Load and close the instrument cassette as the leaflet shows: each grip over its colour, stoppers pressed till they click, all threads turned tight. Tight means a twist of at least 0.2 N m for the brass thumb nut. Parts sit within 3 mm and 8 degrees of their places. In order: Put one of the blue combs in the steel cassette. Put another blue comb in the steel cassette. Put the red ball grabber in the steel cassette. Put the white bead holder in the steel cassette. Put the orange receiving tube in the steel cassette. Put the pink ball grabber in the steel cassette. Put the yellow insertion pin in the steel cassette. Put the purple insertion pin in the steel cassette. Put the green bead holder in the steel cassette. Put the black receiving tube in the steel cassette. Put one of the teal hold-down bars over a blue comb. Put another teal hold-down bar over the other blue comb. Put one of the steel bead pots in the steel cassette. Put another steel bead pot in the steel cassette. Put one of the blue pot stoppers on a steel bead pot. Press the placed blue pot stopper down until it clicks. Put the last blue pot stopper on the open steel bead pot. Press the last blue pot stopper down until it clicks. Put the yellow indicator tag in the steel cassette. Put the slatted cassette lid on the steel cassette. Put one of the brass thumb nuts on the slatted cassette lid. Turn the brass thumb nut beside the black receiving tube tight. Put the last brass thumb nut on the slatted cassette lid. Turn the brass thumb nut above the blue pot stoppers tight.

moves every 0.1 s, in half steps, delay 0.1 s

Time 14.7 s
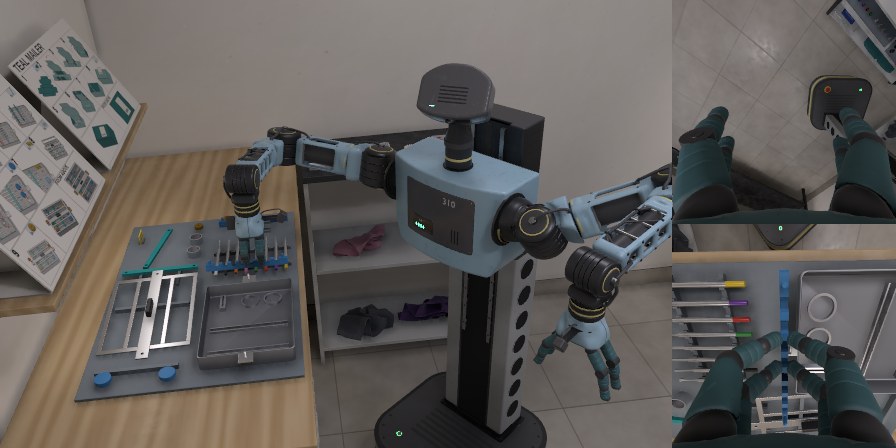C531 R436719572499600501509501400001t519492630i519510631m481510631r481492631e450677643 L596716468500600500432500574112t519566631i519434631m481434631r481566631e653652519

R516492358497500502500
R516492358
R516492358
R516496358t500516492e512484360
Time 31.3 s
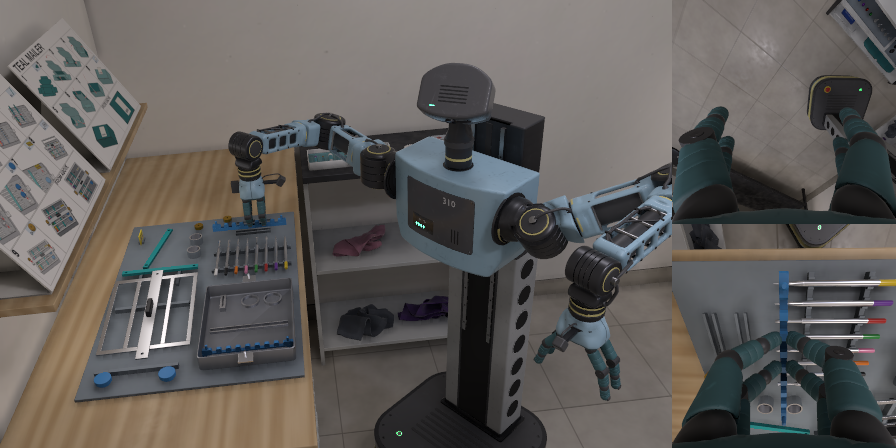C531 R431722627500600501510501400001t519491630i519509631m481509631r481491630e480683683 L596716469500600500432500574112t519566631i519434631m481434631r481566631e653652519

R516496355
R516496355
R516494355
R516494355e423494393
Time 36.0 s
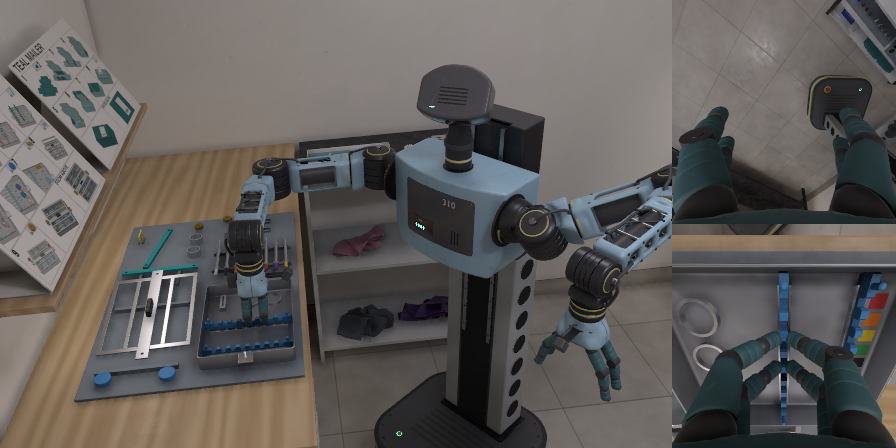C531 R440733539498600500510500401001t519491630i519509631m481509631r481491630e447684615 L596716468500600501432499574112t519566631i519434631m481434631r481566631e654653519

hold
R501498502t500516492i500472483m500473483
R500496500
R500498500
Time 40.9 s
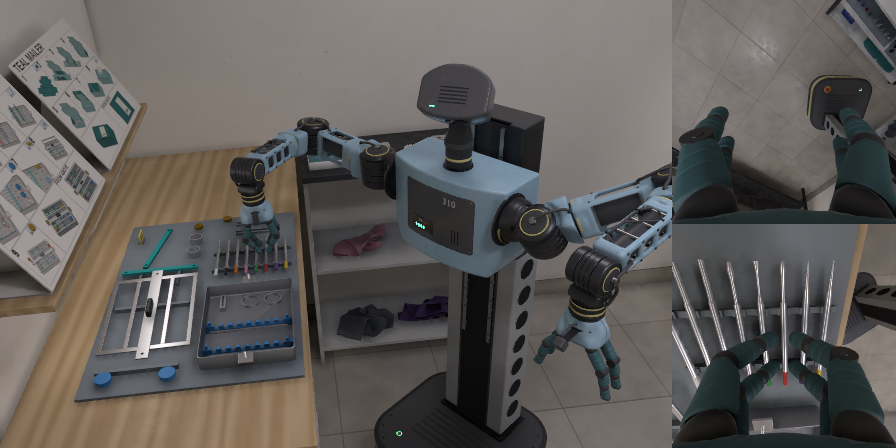C531 R437731611506600500599494509009t519487631i519513631m481513631r481487631e471683677 L596716469500600500432499574112t519566631i519434631m481434631r481566631e653653519

R501500502
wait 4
R502500499
hold
hold
hold
R502506499
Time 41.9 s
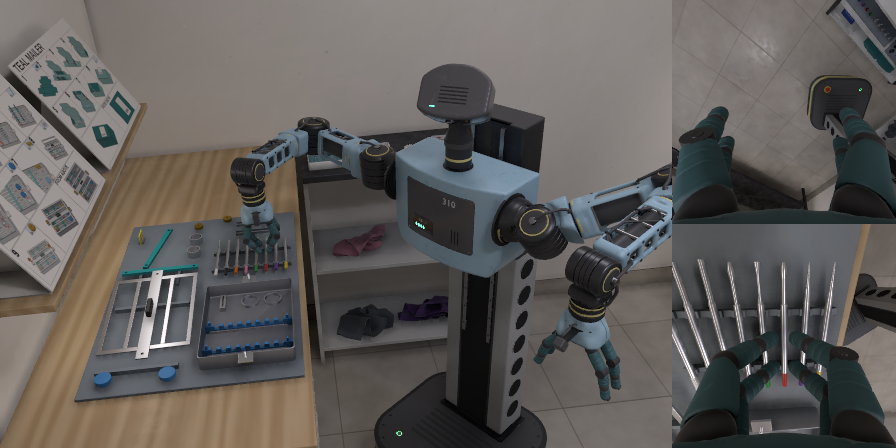C531 R437731611506600500599494509009t519487631i519513631m481513631r481487631e471683677 L596716469500600500432500574112t519566631i519434631m481434631r481566631e653653519

R502516499
R502522499
R503526501
R503524501
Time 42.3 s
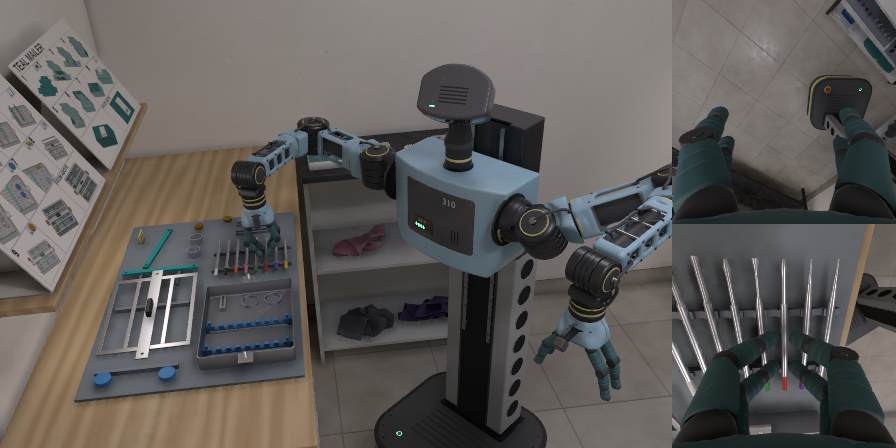C531 R437733611506600501599494509009t519487631i519513631m481513631r481487631e471683676 L596716469500600500432500574112t519566631i519434631m481434631r481566631e653653519

R503522501
hold
R503508501
hold
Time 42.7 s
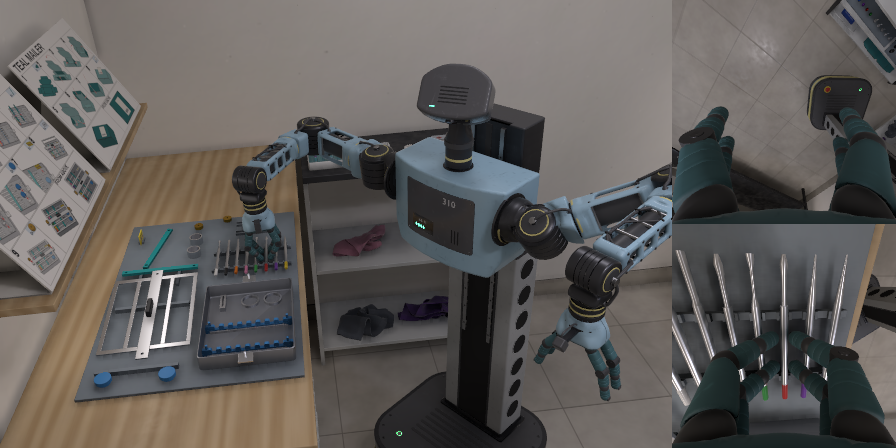C531 R437736611506600501599494509009t519487631i519513631m481513631r481487631e471683677 L596716469500600500432499574112t519566631i519434631m481434631r481566631e653653519

Rt500504500i500495500m500495500r500504500
hold
Rt500504500i500495500r500505500
Rt500501500i500497499m500498499r500503499
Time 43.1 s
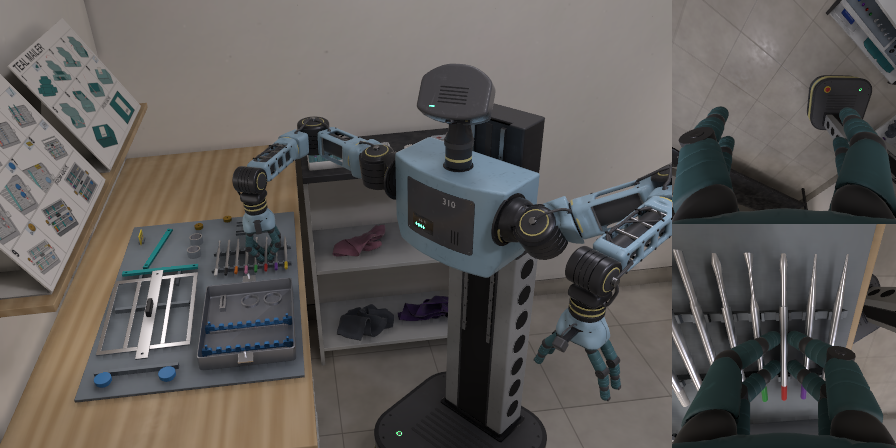C531 R437737611506600501599494509005t519489631i519511632m481511631r481489631e472683677 L596716469500600500432500574112t519566631i519434631m481434631r481566631e653653519

Rt500504498i500492496m500493496r500507496
Rt500507496i500487494m500488494r500512494
R500498500t500508496m500487494r500512494
R500486500m500488495
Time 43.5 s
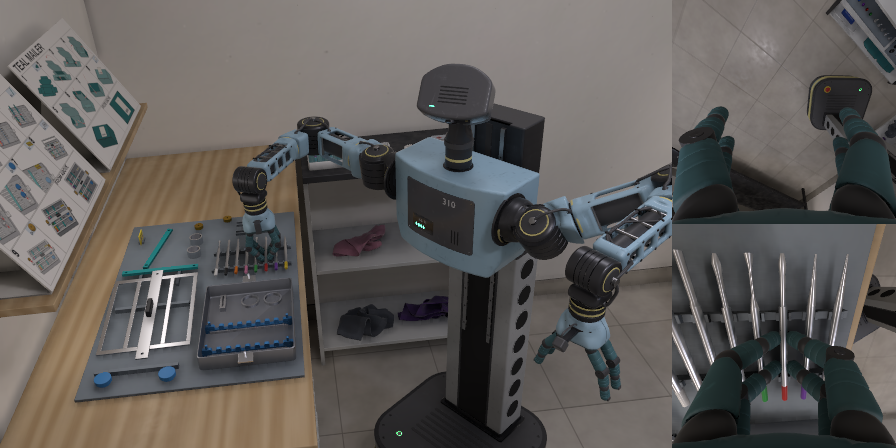C531 R437737611506600501599494509003t519490630i519509631m481510631r481490630e472683677 L596716469500600500432500574112t519566631i519434631m481434631r481566631e653653519

R502470496t500507497i500488494
R507454471501500497500
R514444439
R520450403
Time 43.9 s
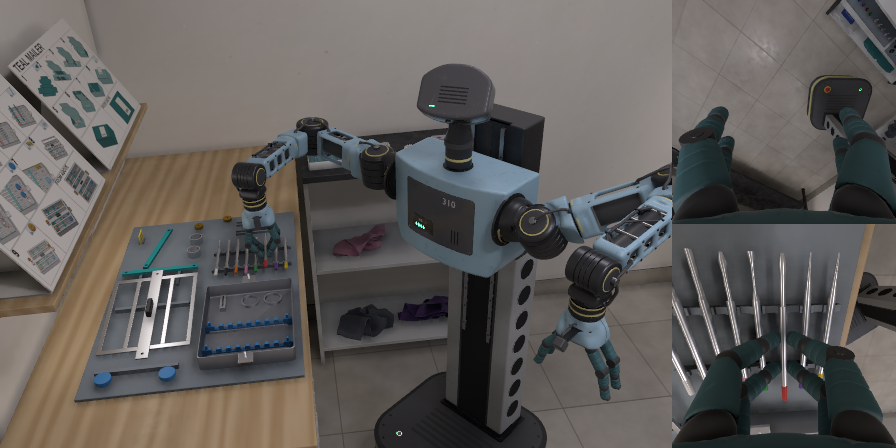C531 R438731607507600501599493509003t519490630i519509631m481510631r481490630e469683674 L596716469500600500432500574112t519566631i519434631m481434631r481566631e653653519

R525464375499500496500
R530478360501500494500e419498393 Le502500499
R531488355
R532492353499500496500
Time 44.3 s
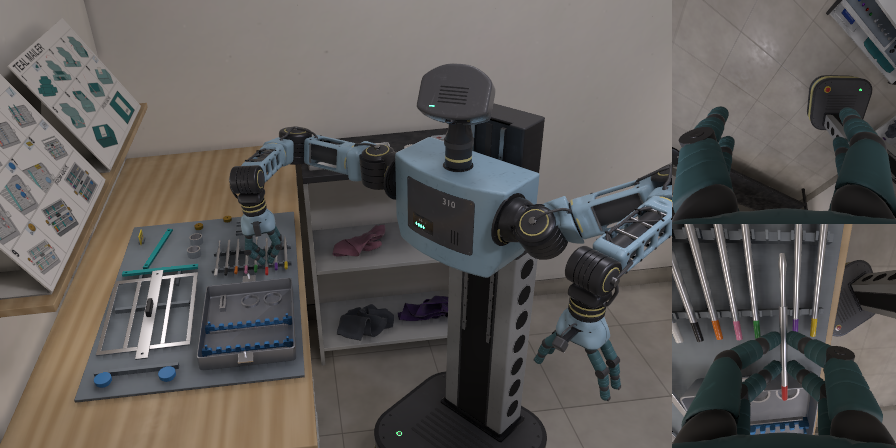C531 R442726586509600501599491509003t519490630i519509631m481510631r481490630e456683658 L596716468500600500432500574112t519566631i519434631m481434631r481566631e654653519

R532494353499500496500
R532496353498500494500
R532496353
R532498353499500496500e480494358
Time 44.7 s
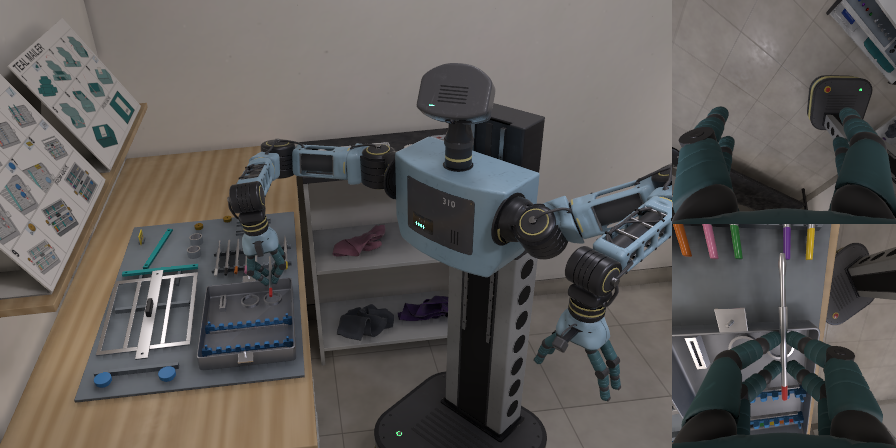C531 R446726563512599502599488509003t519490630i519509631m481510631r481490630e448683637 L596716468500600500432500574112t519566631i519434631m481434631r481566631e654653519

R532498353499500496500e492490359
R532502356
R529508366498500497500
R522516395
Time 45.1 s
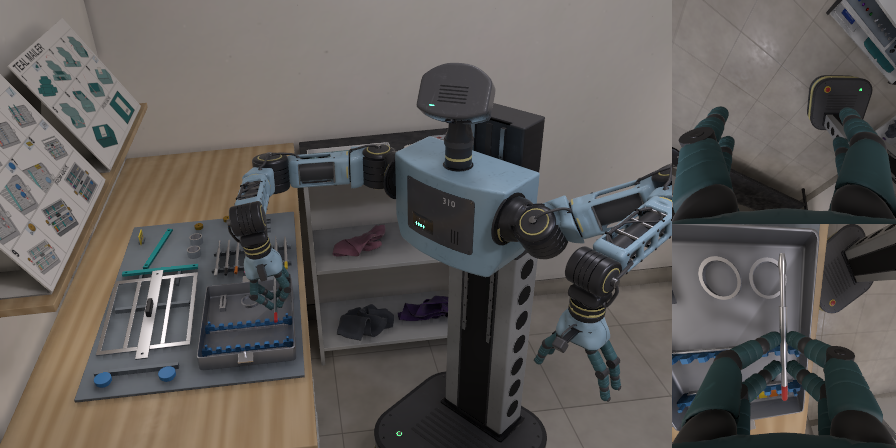C531 R451726540515599503598485509003t519490630i519509631m481510631r481490630e447682614 L596716468500600500432500574112t519566631i519434631m481434631r481566631e654653519

R516520428496500498500
R508518463
hold
hold
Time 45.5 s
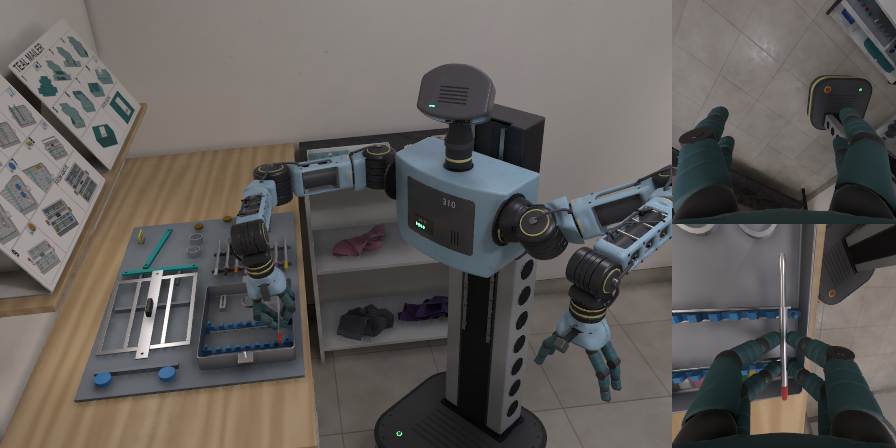C531 R453729530516599502598484509003t519490630i519509631m481510631r481490630e449683605 L596716468500600500432499574112t519566631i519434631m481434631r481566631e654653519

hold
hold
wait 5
R499506506
R499514506
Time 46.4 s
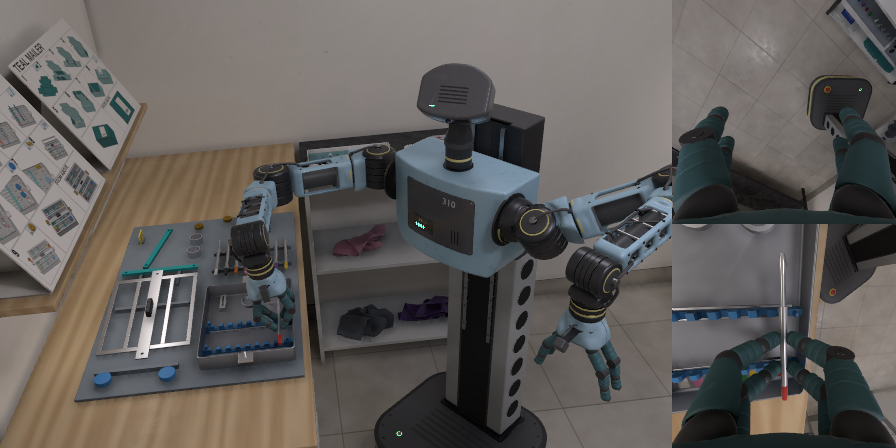C531 R453729530516599501598484509003t519490630i519509631m481510631r481490630e449683605 L596716468500600501432499574112t519566631i519434631m481434631r481566631e654653519

R501524504
R501526504
R502526503
R501522504t500505498i500491496m500491496r500509496
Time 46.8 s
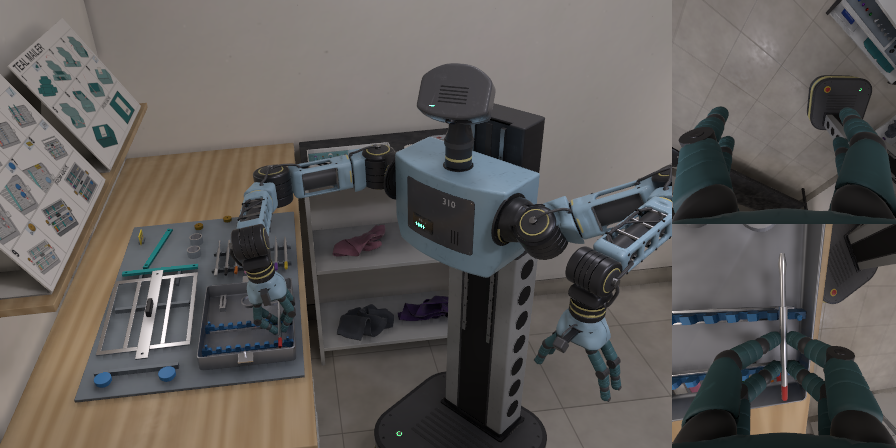C531 R453732530516599501598484509003t519490630i519509631m481510631r481490630e449685606 L596716468500600501432499574112t519566631i519434631m481434631r481566631e654653519

Rt500502499i500497499m500497499r500503499
R499508503t500499500i500501500m500501500r500499500
Rt500498500i500502500m500502500r500498500
hold
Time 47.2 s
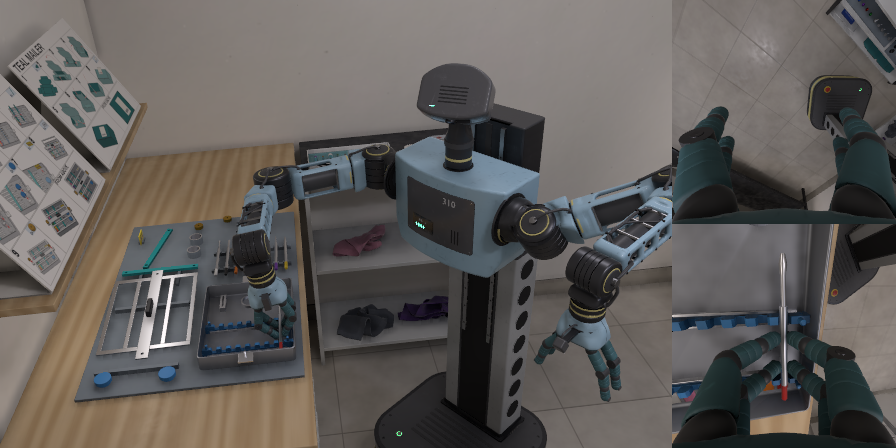C531 R453735531516599501598484509005t519489630i519511631m481511631r481489631e449686606 L596716468500600501432499574112t519566631i519434631m481434631r481566631e654653519

hold
Ri500501500m500501500r500499500
Rt500499500
Ri500502500m500501500r500499500
Rm500501500r500499500
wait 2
R499486503
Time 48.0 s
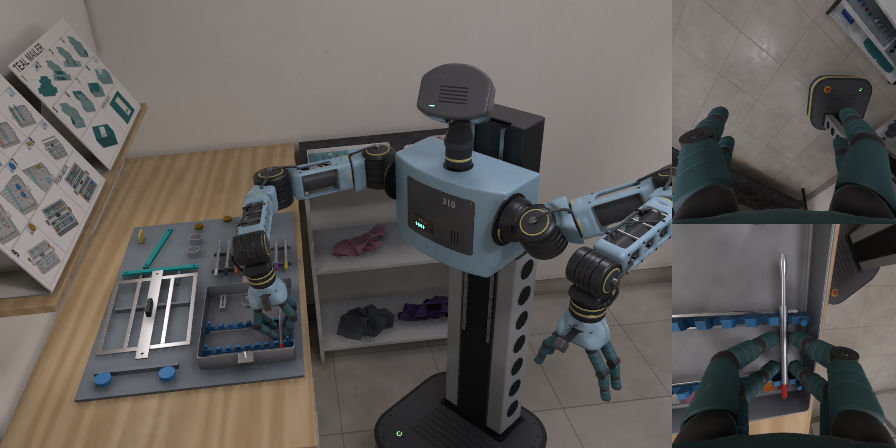C531 R453735531516599501598484509009t519487630i519513631m481513631r481487631e449686606 L596716468500600501432499574112t519566631i519434631m481434631r481566631e654653519

R497470502
R494440509
R488418518
R475410544499500503500e493460529
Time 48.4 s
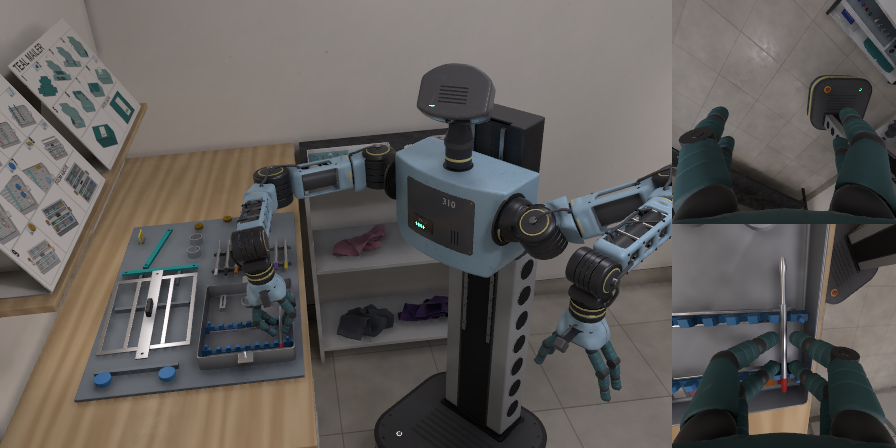C531 R452730531516599501598484509010t519487630i519513631m481513631r481487631e449684607 L596716468500600501432499574112t519566631i519434631m481434631r481566631e654653519

R460416569499500506500t500498500i500502500m500502500r500498500e490464556
R444444595500500507500e488476581
R436472611501500509500e491492599
R430496620501500509500e495498606
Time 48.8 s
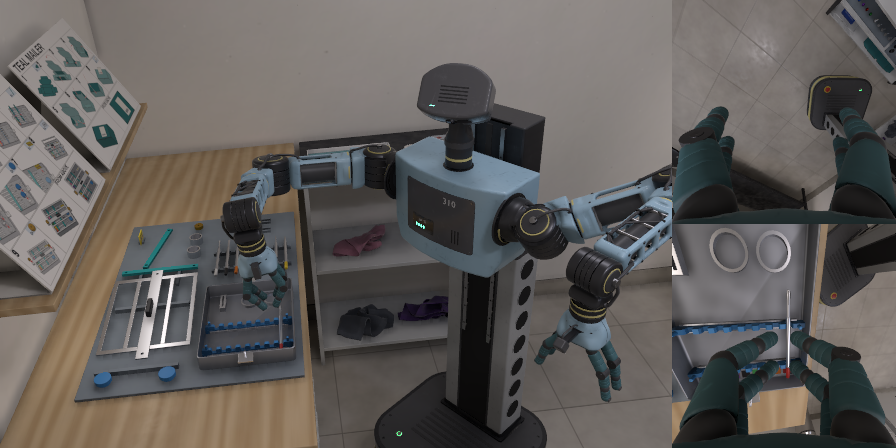C531 R446718541513599501599487509013t519486630i519515631m481514631r481485631e447679618 L597716468500600501432499574112t519566631i519434631m481434631r481566631e654653519

R427512623500500510500
R427520623500500510500t500502499i500495498m500495498r500505498
R429522622500500510500t500502500i500498500m500498500r500502500
R429524622501500509500i500496499m500496499r500504499
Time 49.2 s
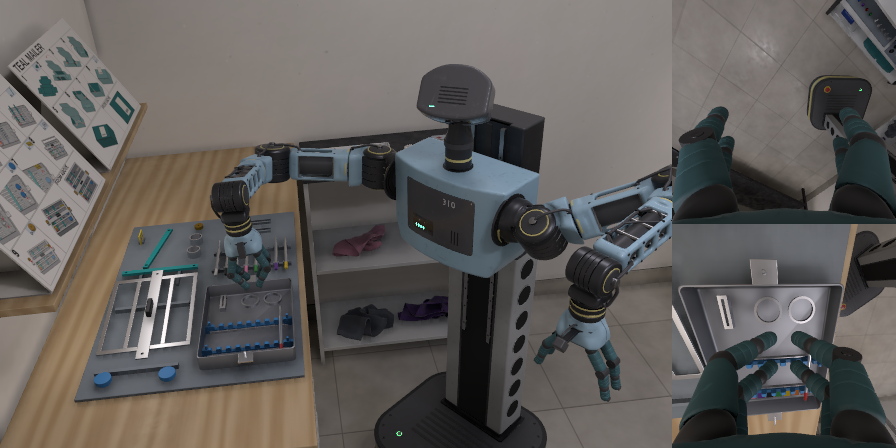C531 R434719560507600500599493509011t519486630i519513630m481513630r481487630e448681636 L596716468500600501432499574112t519566631i519434631m481434631r481566631e654653519

R429524622501500509500t500504499i500493498m500493498r500507498
R429524622502500510500t500499500i500499500m500499500r500501500
R429522622501500512500t500503499i500496499m500496499r500504499
R429524622501500512500t500498501i500504502m500504502r500496502
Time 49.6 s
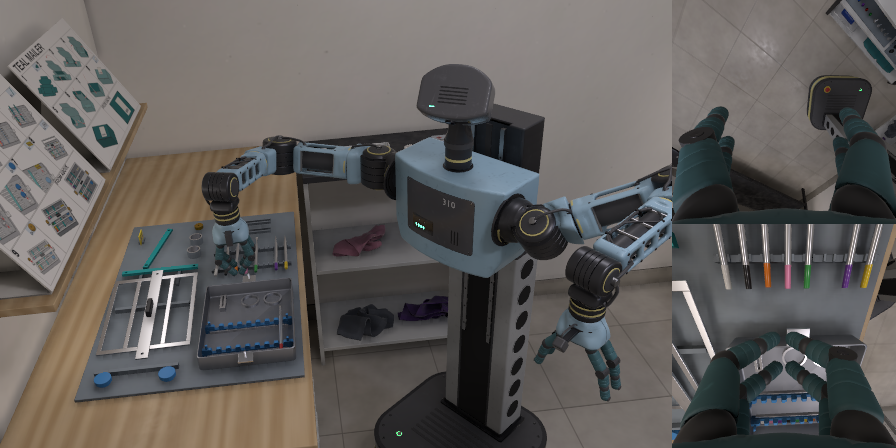C531 R424723577503600500600497509004t519489630i519509629m481509629r481491629e451682647 L596716468500600501432499574112t519566631i519434631m481434631r481566631e654653519

R430524620500500510500
R433526617500500510500
R436526608500500510500
R450524586
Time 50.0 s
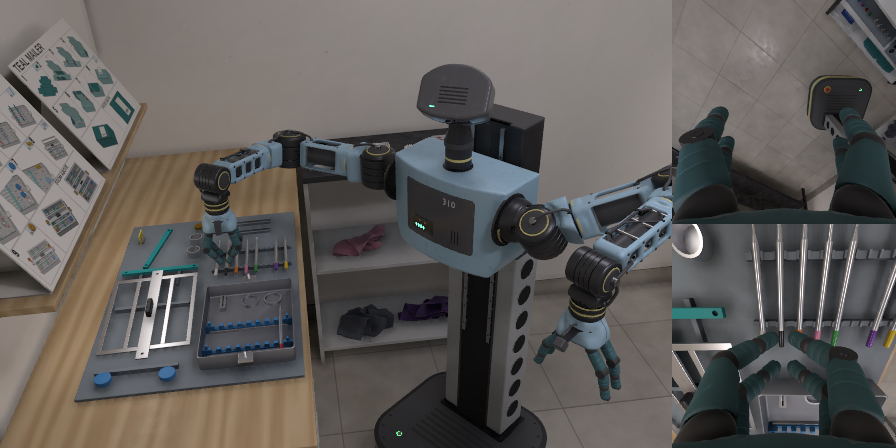C531 R411727598497600499600503509009t519487631i519512631m481512631r481488631e458684661 L596716469500600501432499574112t519566631i519434631m481434631r481566631e654653519

R466522560502500506500m500501500
R482514534
hold
hold
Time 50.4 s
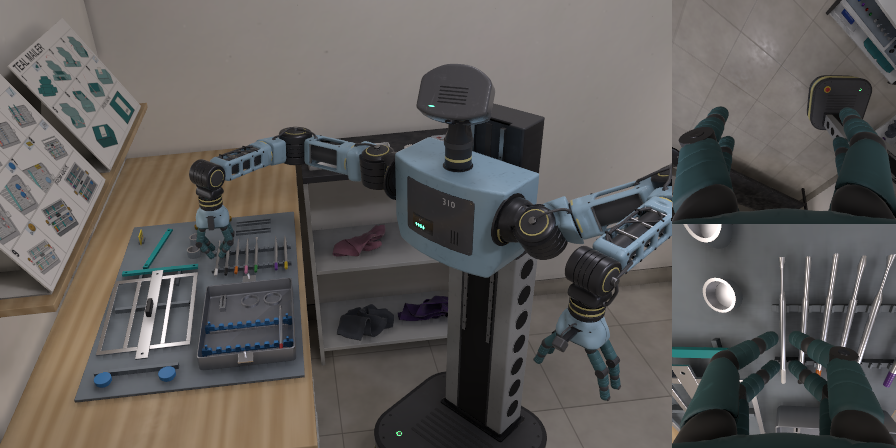C531 R405731608494600500599506509010t519487631i519513631m481513631r481488631e460684664 L596716469500600500432500574112t519566631i519434631m481434631r481566631e654653519

hold
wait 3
R504498499
hold
hold
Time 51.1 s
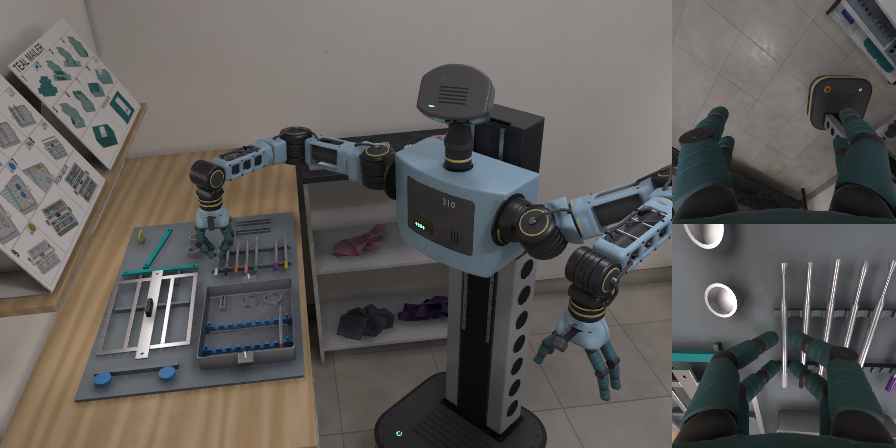C531 R405731608494600500599506509010t519487631i519513631m481513631r481488631e460684664 L596716468500600500432500574112t519566631i519434631m481434631r481566631e654653519

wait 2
R500506500
R499514498
R499522498
R499526498
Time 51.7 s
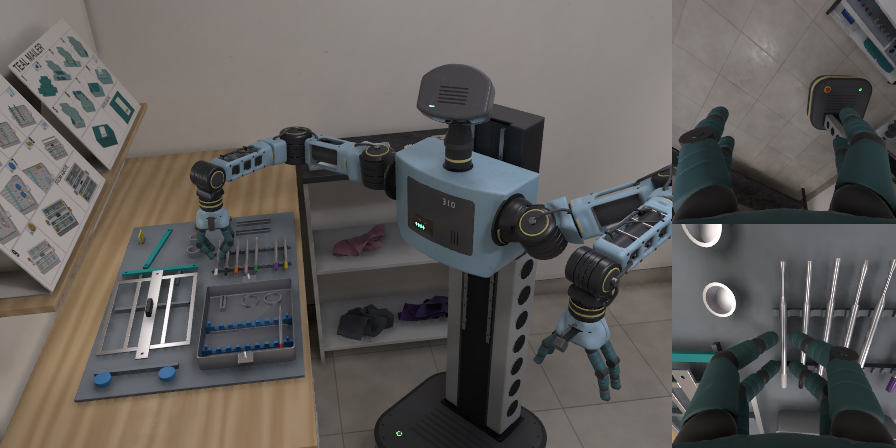C531 R405732608494600500599506509010t519487631i519513631m481513631r481488631e460684664 L596716468500600500432500574112t519566631i519434631m481434631r481566631e654653519

R500524500
R500522500
hold
hold
